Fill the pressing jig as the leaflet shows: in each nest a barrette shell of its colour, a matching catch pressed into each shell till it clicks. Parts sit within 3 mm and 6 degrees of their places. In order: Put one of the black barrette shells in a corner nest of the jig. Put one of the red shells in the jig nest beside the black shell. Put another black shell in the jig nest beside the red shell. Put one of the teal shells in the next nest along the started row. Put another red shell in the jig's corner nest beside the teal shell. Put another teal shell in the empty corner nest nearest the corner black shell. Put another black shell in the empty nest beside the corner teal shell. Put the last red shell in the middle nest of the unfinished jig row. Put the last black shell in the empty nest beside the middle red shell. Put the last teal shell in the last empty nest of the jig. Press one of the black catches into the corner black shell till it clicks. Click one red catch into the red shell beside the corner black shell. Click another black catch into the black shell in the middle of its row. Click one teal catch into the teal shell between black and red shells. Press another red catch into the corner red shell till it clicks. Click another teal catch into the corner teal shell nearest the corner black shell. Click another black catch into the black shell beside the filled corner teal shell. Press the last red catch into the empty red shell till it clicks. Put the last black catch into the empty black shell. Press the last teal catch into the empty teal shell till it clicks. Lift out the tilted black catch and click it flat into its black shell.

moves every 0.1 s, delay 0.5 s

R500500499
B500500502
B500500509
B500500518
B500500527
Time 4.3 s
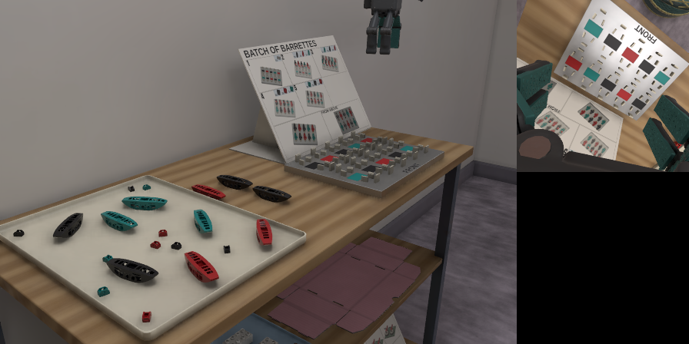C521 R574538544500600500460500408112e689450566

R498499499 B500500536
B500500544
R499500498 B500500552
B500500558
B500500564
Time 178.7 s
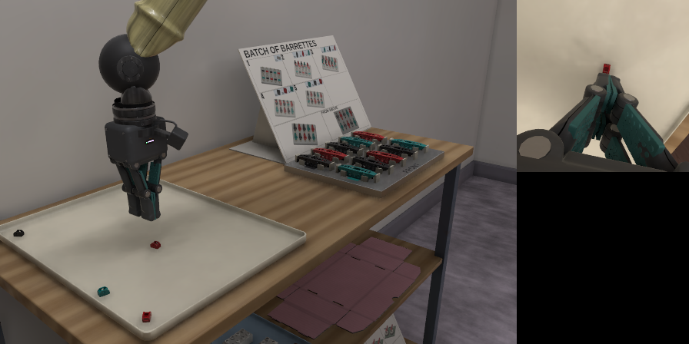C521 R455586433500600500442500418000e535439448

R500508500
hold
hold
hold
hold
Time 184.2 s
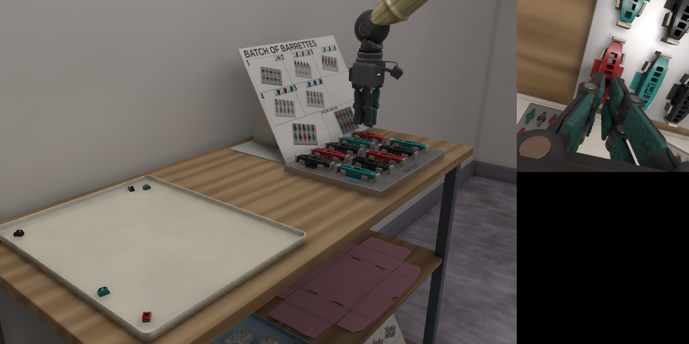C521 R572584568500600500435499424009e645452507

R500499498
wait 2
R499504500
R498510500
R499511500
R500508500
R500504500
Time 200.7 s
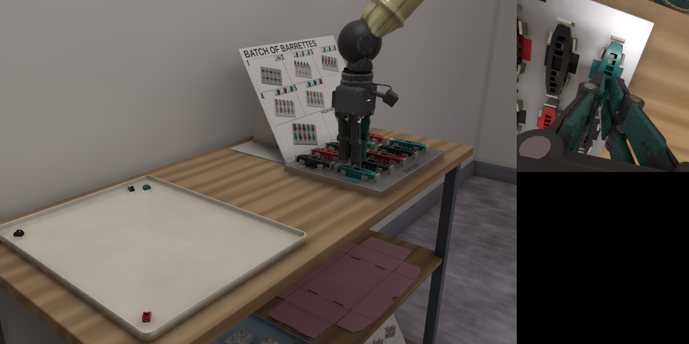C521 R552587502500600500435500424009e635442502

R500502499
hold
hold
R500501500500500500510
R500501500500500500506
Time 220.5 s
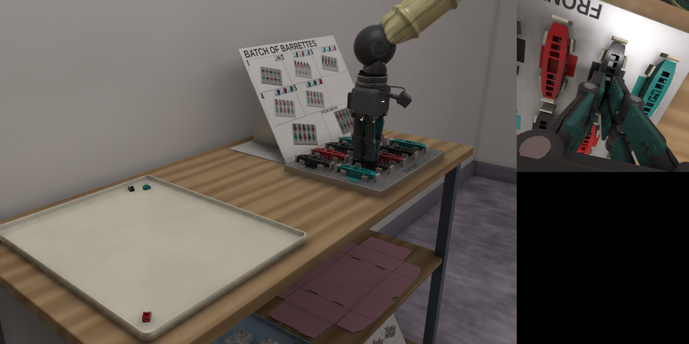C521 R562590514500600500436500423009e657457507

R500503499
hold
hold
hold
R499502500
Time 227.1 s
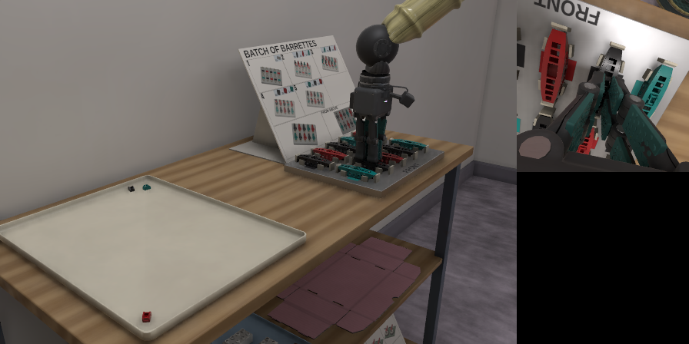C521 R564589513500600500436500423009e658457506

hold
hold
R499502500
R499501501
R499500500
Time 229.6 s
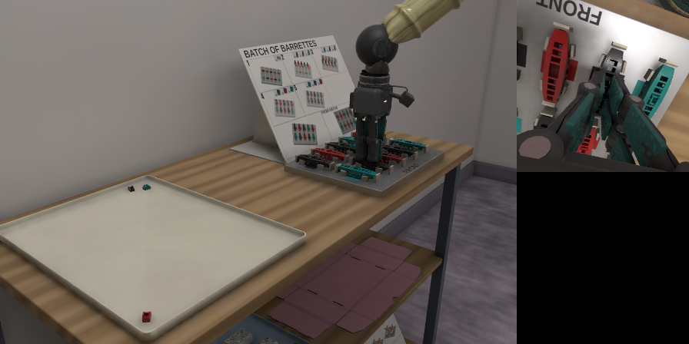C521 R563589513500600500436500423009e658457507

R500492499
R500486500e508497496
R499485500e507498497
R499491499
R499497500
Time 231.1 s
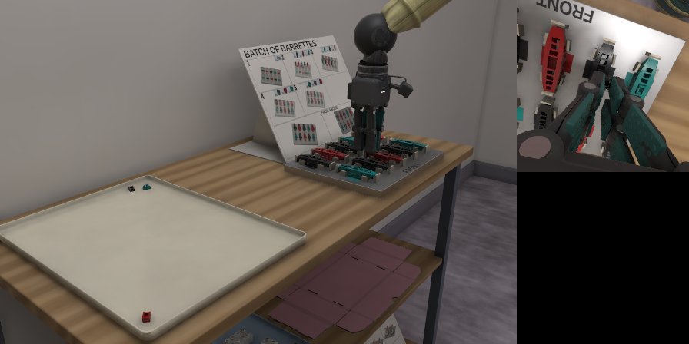C521 R560583510500600500436500423009e658454505

R479514479e465501501
R490520489e476507503
R497525497e482512505
R500524500e487511506
R500518501e490508504
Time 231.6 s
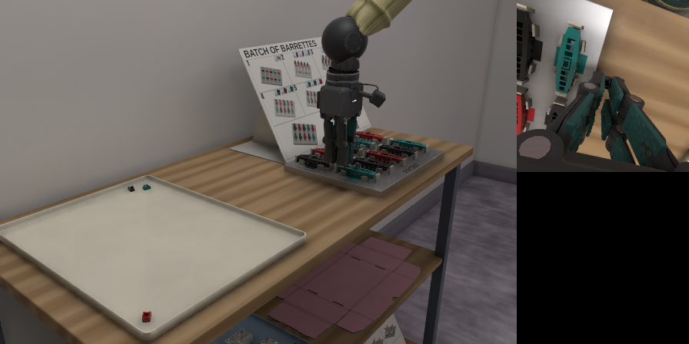C521 R541585490501600500436501423009e632446505

R500511500e494505502
R501506499
hold
R500500500
hold
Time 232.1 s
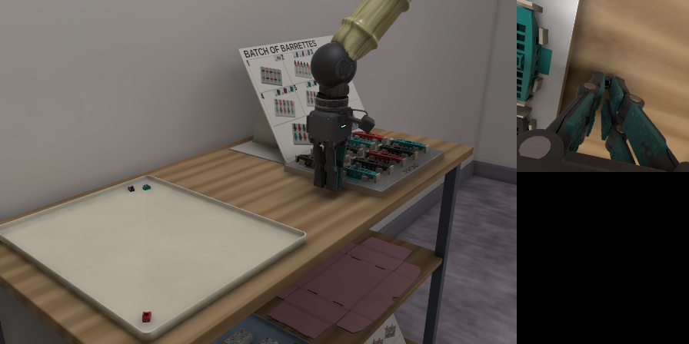C521 R537595486500600500436500423009e618450506

R500500500500501500500
hold
hold
R500500500500500500512
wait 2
R499499499
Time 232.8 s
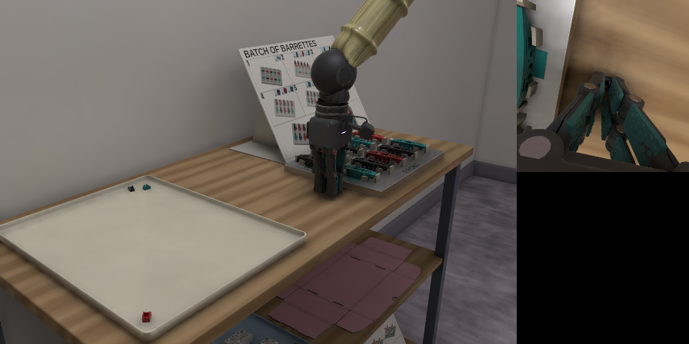C521 R537598486500600500435500424009e616451507

hold
R500497499
R500495500
R498487501
R497479502e511492497
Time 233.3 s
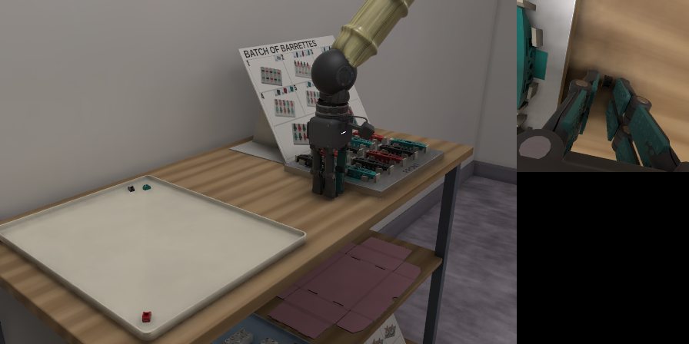C521 R538598486500600500435500424021e616451507

R496475503e514491497
R496477503e512492496
R497487502e506496497
R499496500e501499499
Re499500500
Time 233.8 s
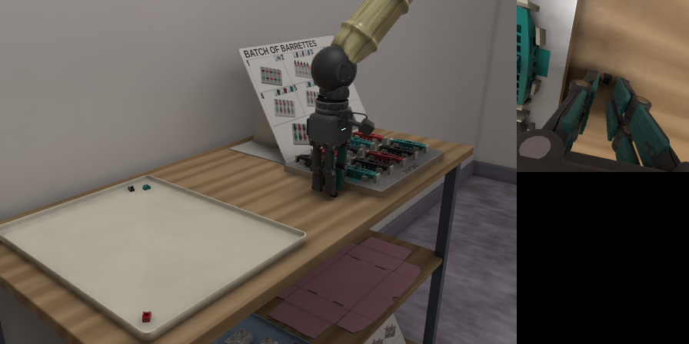C521 R537596486500600500435500424021e617450506

hold
R500501499
R503507497500499500500
R506515495500498500500
R504523496e489509505
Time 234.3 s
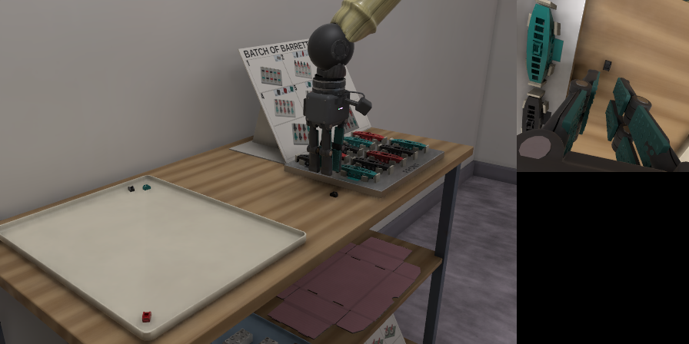C521 R536587488500600500435500424021e622447505

R501526498e485512506
R500520500e488510504
R500510500e494505502
Re498502501
hold
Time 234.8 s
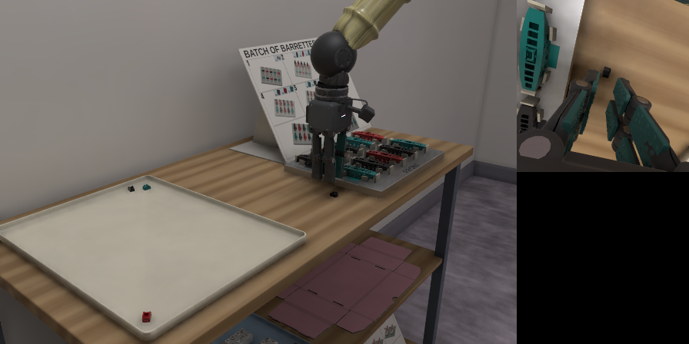C521 R537591486500600500436500423021e621447505

hold
hold
R500500500500500500479
hold
hold
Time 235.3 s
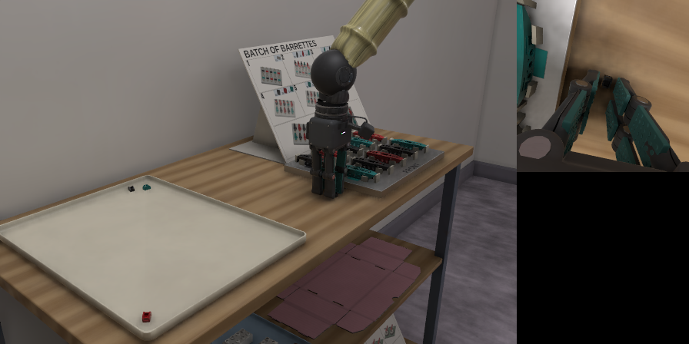C521 R537598486500600500436500423021e616451507

hold
R500494499
R500484499
R505474504e523490496
R513469513e538490496
R523470525e551495497
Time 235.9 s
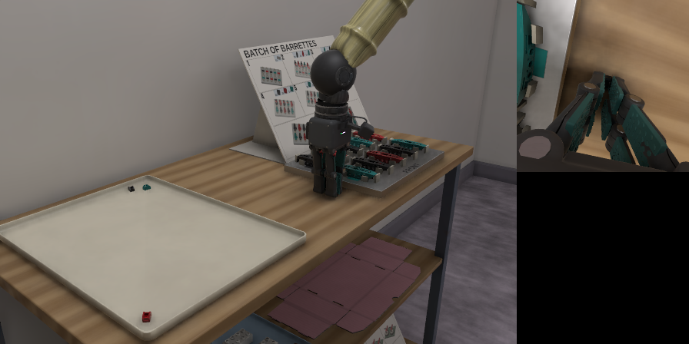C521 R537599486500600500436500423009e616452507

R532475537501501499500e560503499
R537485542501501499500e560512500
R538498543
R534506537
R525507528e527512500
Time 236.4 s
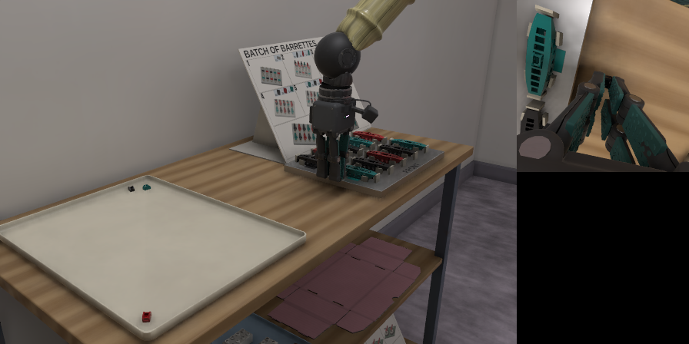C521 R540589489499600500436499423009e626448506

R516505517
hold
R501500501
R500499500500501500500
R500500500
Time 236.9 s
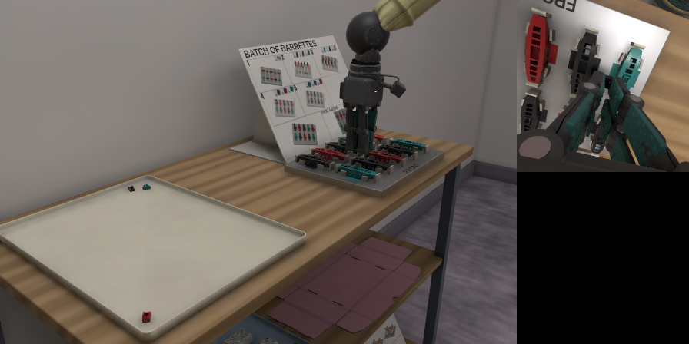C521 R558583509499600499436499423009e655453505

hold
R499500499
hold
R499499499
hold
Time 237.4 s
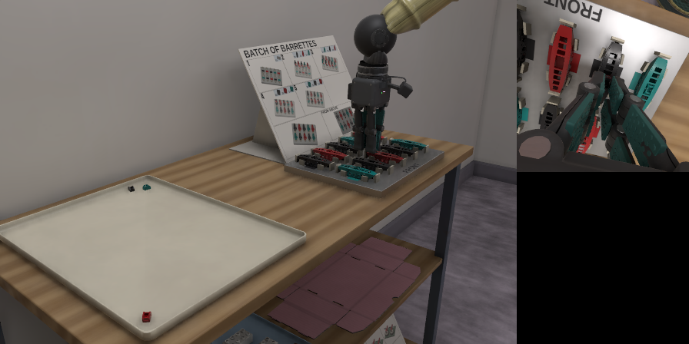C521 R562584514500600500436500423009e660455505

hold
hold
R500505500500499500500
R500510500
R499511500
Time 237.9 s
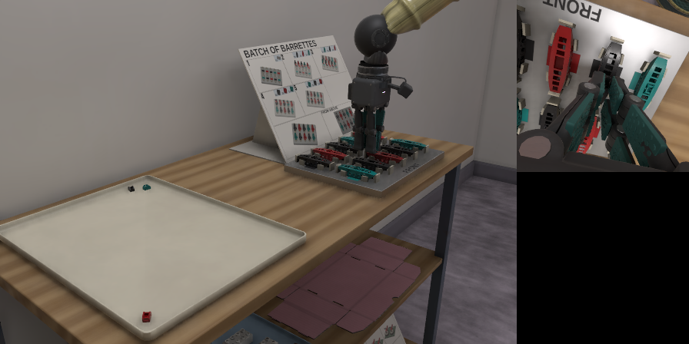C521 R562584514500600500435500424009e659455505

R499508499
R500505499
R500503499
R500503500
R500503500e500502501
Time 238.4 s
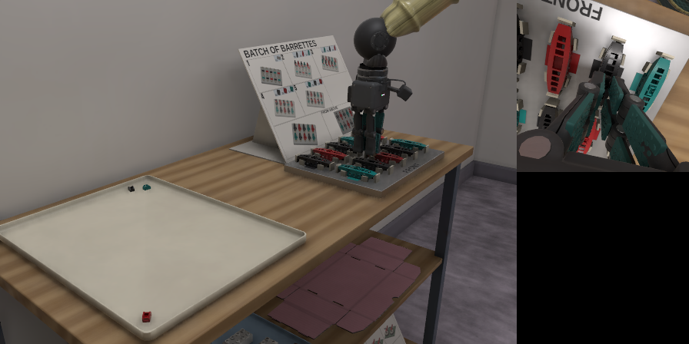C521 R562587514500600500436500423009e658456506

Re501503501
R500500499
hold
hold
R499500499500500500510
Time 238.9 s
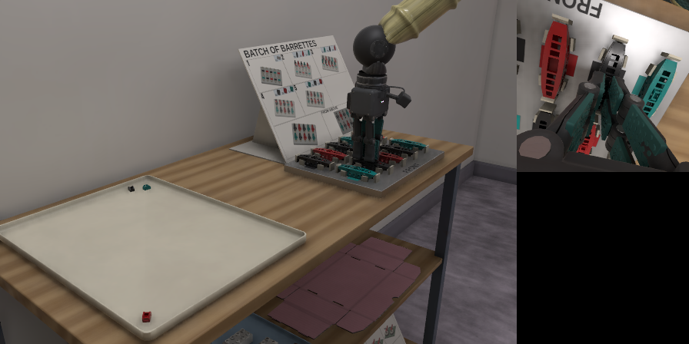C521 R562590514500600500436500423009e656457507

R499500499500500500506
hold
hold
hold
hold
R500498500
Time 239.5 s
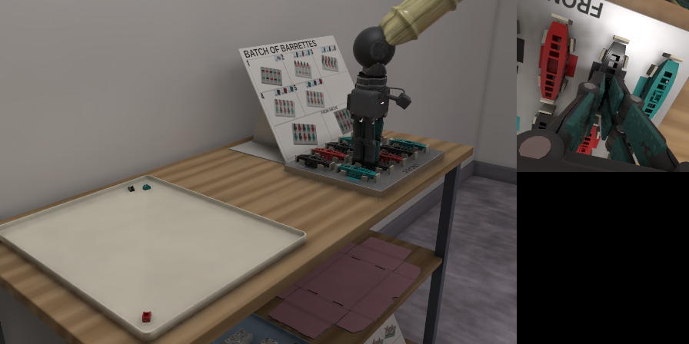C521 R562590514500600500436500423010e656457507

R500495500
R500494499
R500496499
hold
hold
R500500500500500500485
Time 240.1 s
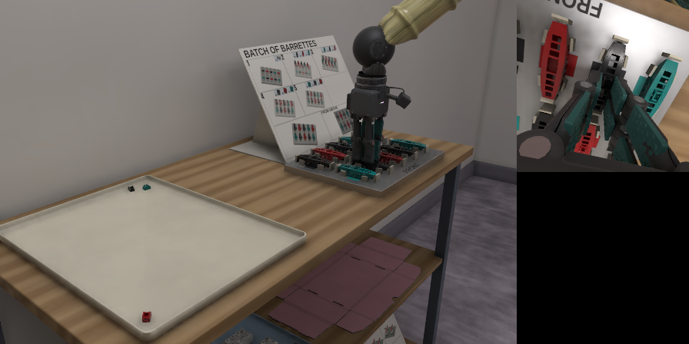C521 R562590514500600500436500423015e656457507

hold
hold
hold
hold
R500502499
R500505499
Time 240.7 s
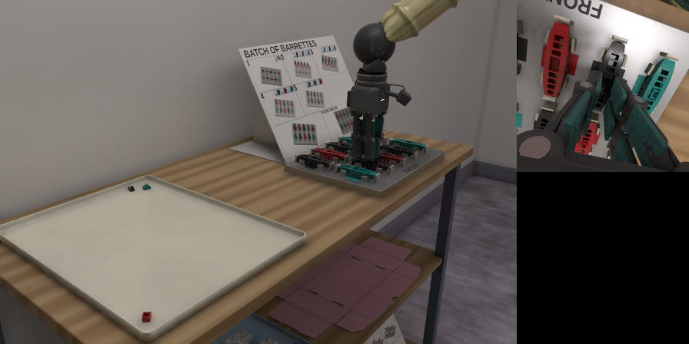C521 R562589514500600500436500423012e657457507

R499511500e496506504
R499515500e494508505
R500515500
R500515500
hold
hold
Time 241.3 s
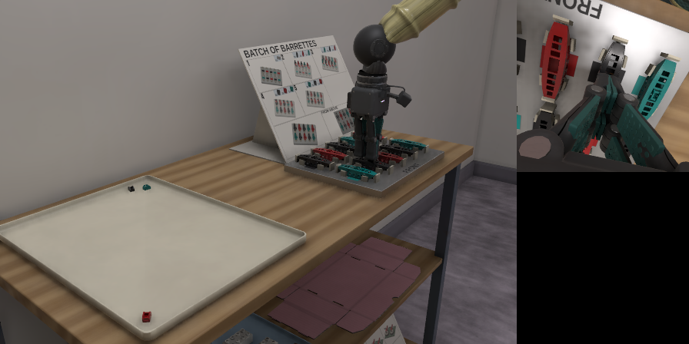C521 R562590514500600500436500423000e656457507

R500507500
R500499500
R500491500e508498497
R499484498e508495496
R494482490500502500500e499490496
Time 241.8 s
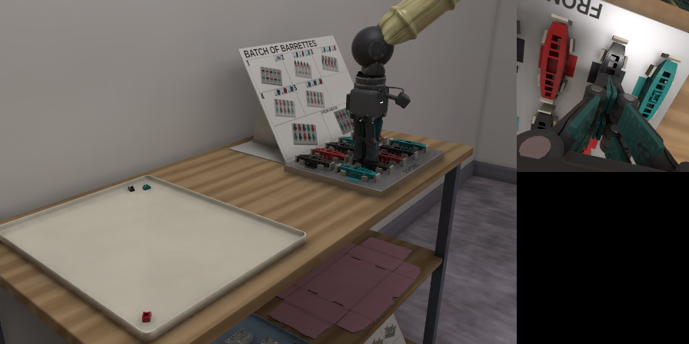C521 R562590514501600499436500423000e655457507

R486485481500504500500e487487497
R476490470500507500500e472483498
R469492460500509500500e459479497
R465495454500509500500e450479496
R462498450500509500500e443480494
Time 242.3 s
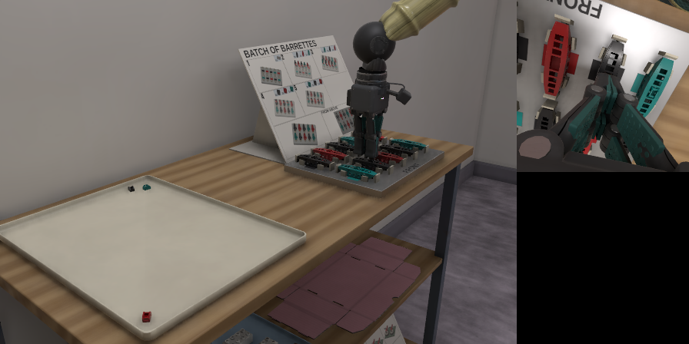C521 R562587514500600500436500423000e658456506

R461500449500510500500e439482492
R461500448499510500500e438484489
R460499448499509501500e438485486
R460500448499509501500e437487482
R460500448499509501500e439489479
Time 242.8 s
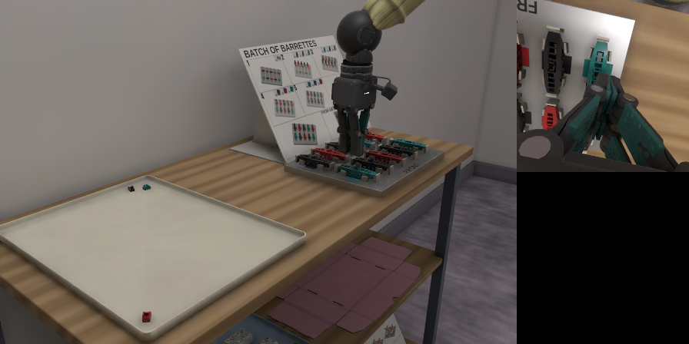C521 R551582499500600500427500431000e641446504

R460500448499509501500e440491476
R461499449500510501500e443493473
R461500449500510500500e444494470
R459499448499509500500e446496468
R460500449499509501500e450497467
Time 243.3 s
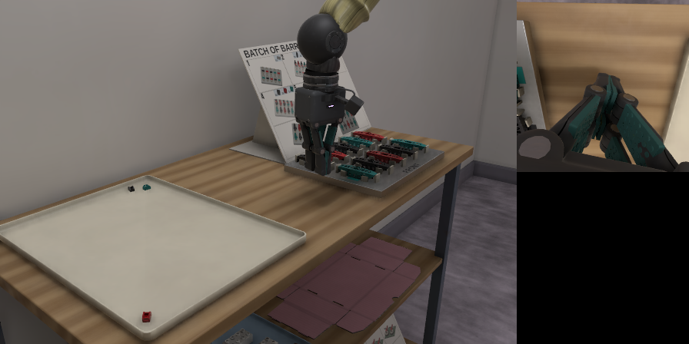C521 R530581472500600501417501445000e606437497

R460500449499510501500e452499465
R461500449499510501500e454501464
R460499449500509501500e457502463
R460499450500509501500e459504462
R461500450500510501500e461506461
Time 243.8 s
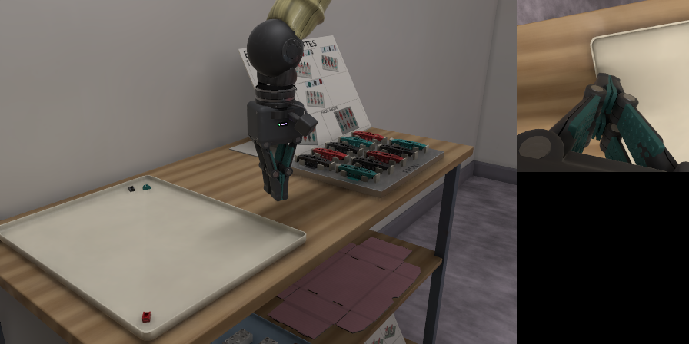C521 R506581441501600501408501462000e574433481

R461500450499509501500e464507461
R464504453499507501500e467511464
R467508459500505501500e469514468
R475509470500503500500e476513476
R483508479e483510484
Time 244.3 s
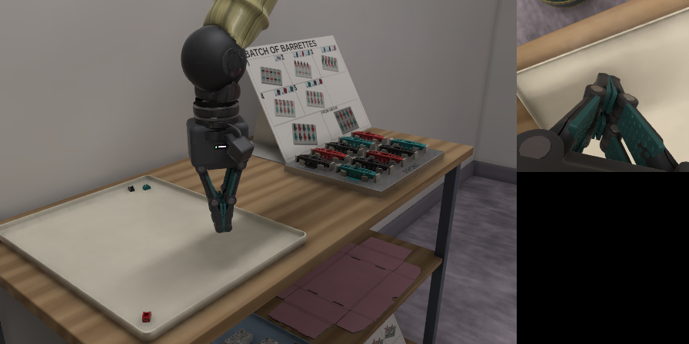C521 R485581414500600501402501479000e549433460

R491504490
hold
R500500501
hold
R500500500
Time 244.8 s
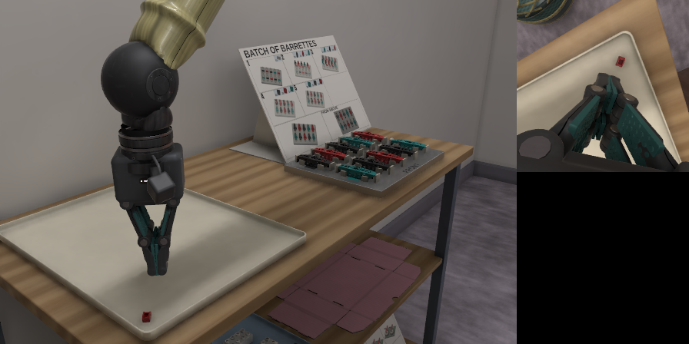C521 R467584390501600501400501491000e532439442

hold
hold
R500500501
R500500501
hold
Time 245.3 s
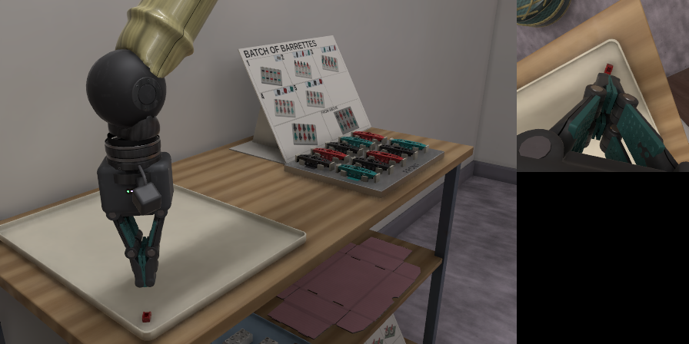C521 R465586388500600500400500491000e530441440

hold
R501511499500500500521
R501522498
R501525498e488514495
R500521499
R500514500
R500508500
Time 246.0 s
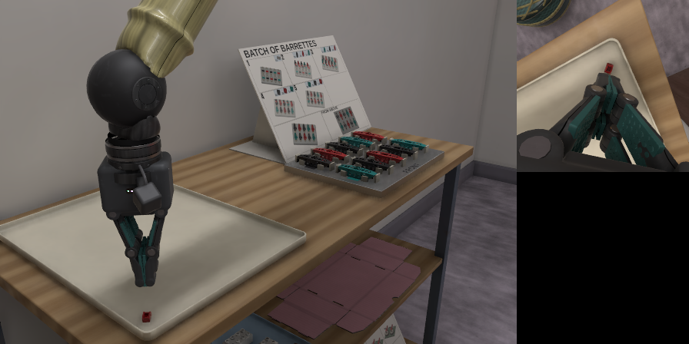C521 R465586388500600500400500491000e530441440

R500503500
hold
hold
hold
R500500499500500500479
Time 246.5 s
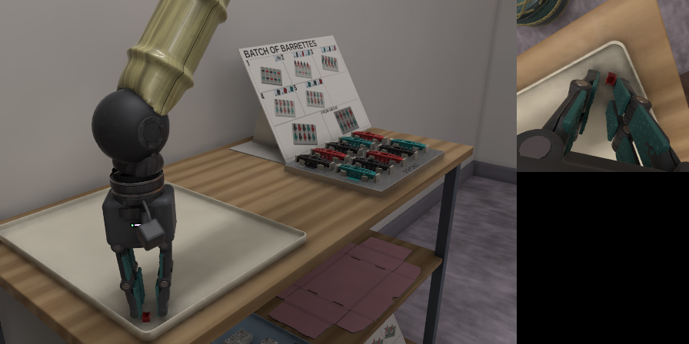C521 R465597388501600500400501491021e524446437

hold
hold
hold
R500494500
R500484500
R504475505500499501500e515486511
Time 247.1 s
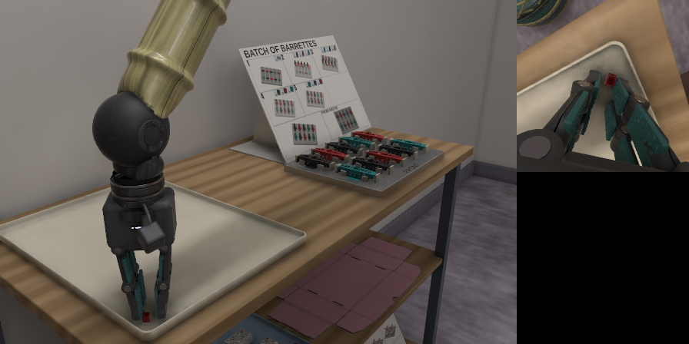C521 R465597387500600500400500491010e524447437

R511472513500497500500
R519473525500495500500
R528478536500493499500e533482534
R534485543500492499500e537487541
R537494549500492499500e537491541
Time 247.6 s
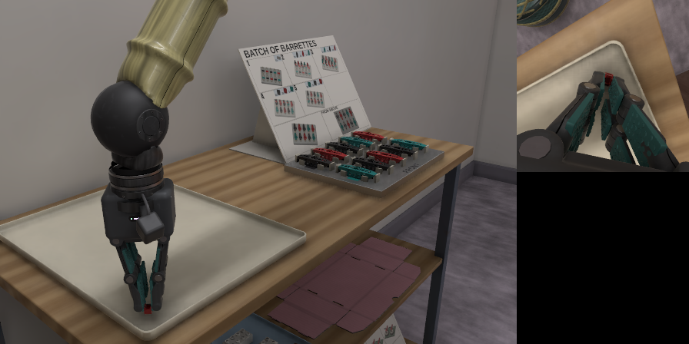C521 R465593388500600500400500491009e525445437

R538499551500492500500e538493540
R539500551500491500500e540495539
R540500551500491499500e543497538
R540500551501492499500e545499537
R540500552501492499500e548501537
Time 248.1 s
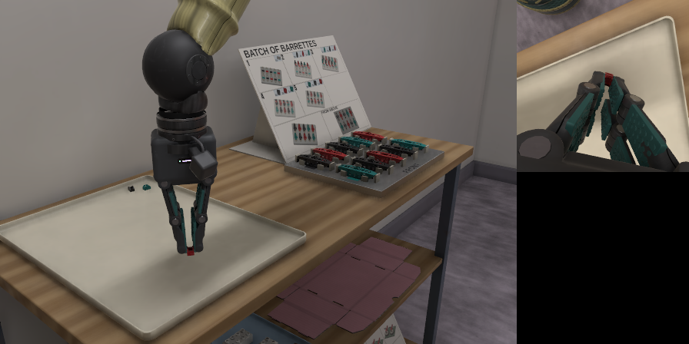C521 R479581405500600500402500479009e542435453

R539500551501491499500e550501535
R539500551500491499500e553503533
R539500550500492500500e555505530
R539500551501492500500e557507528
R539500552501491499500e559509526
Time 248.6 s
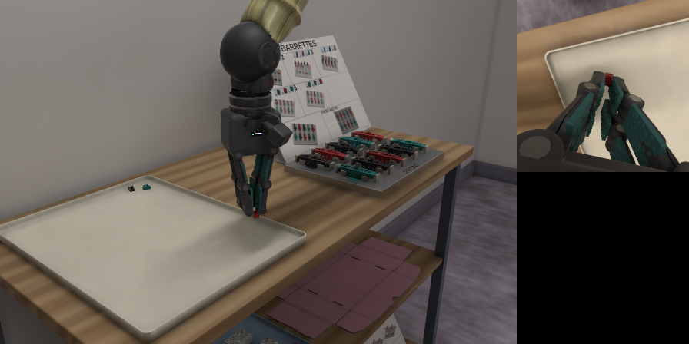C521 R500581433499600500407499464009e565433474

R539499551501491499500e561511523
R539499552501492499500e562513519
R539500551501492499500e561514515
R539500552501491499500e562516512
R539499553501491500500e562517509
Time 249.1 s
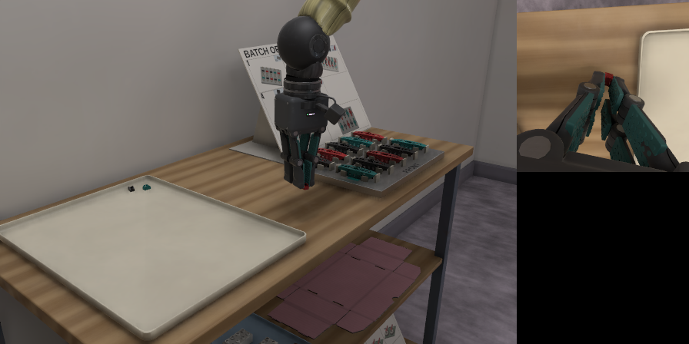C521 R522581461499600499414499449009e595435493

R539499553501492500500e560518506
R539499553502492499500e556519503
R539499552502492499500e552519499
R537501550501493499500e547519498
R534504546501494499500e538519498
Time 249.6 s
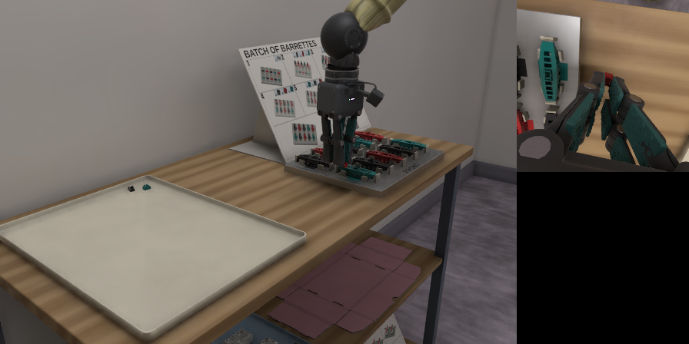C521 R543582489499600499423499436009e630444503

R528506538e527515498
R521505528501499499500e516509498
R512503517e507503499
R506500508e502500499
Re500498499
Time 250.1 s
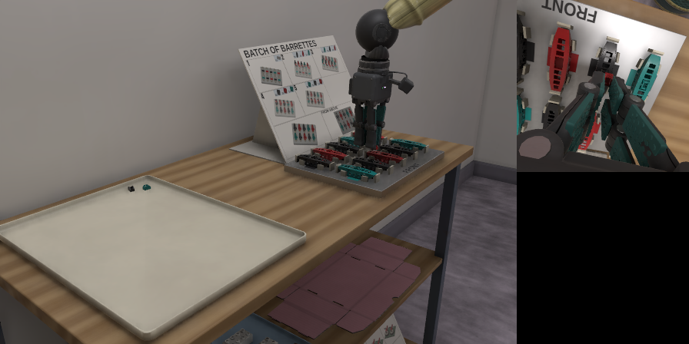C521 R564582516499600499433498425009e662456505

R500499500
hold
R499499500
hold
hold
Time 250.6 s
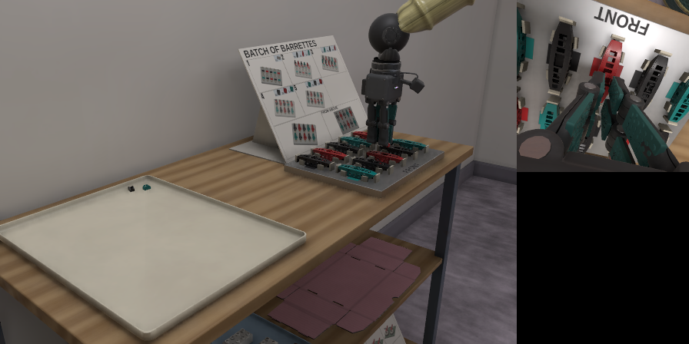C521 R572584526500600500435499424009e671461504

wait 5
R499499498
hold
R500500499
hold
R500501500
